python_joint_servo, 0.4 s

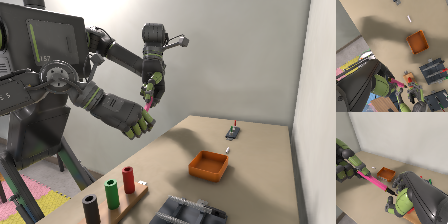R joints 37 38 -47 112 47 -59 57, 479 -56 903, -8 55 -83, 99 14 -1, 14, tips 17 26 106, 17 68 108, 7 43 74, -9 40 66, -21 39 60. L joints 53 22 -45 104 65 -105 159, 468 21 964, 12 -81 -58, 8 -57 82, 1, tips 16 -35 123, 16 -57 124, 7 -45 63, -10 -43 56, -22 -42 51. Torso joints 418. Base. Camera 786 -435 1087, -47 84 -27, 88 48 -4
right.servo_j([0.644, 0.671, -0.813, 1.955, 0.827, -1.023, 1.000])
right.gripper.move(0.014)
right.move_thumb(0.017, 0.026, 0.106)
right.move_index(0.017, 0.068, 0.108)
right.move_middle(0.007, 0.043, 0.074)
right.move_ring(-0.009, 0.040, 0.066)
right.move_little(-0.021, 0.039, 0.060)
left.servo_j([0.927, 0.383, -0.782, 1.810, 1.137, -1.835, 2.783])
left.gripper.move(0.001)
left.move_thumb(0.016, -0.035, 0.123)
left.move_index(0.016, -0.057, 0.124)
left.move_middle(0.007, -0.045, 0.063)
left.move_ring(-0.010, -0.043, 0.056)
left.move_little(-0.022, -0.042, 0.051)
torso.move(0.418)
base.move(0.000, 0.000, 0.000)

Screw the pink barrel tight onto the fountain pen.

right.gripper.move(0.007)
right.move_thumb(0.018, 0.031, 0.106)
right.move_index(0.018, 0.061, 0.108)
right.move_middle(0.006, 0.044, 0.073)
right.move_ring(-0.009, 0.041, 0.066)
right.move_little(-0.021, 0.039, 0.059)
left.servo_j([0.930, 0.375, -0.785, 1.810, 1.134, -1.837, 2.789])
left.gripper.move(0.000)
left.move_thumb(0.018, -0.056, 0.115)
left.move_index(0.020, -0.036, 0.114)
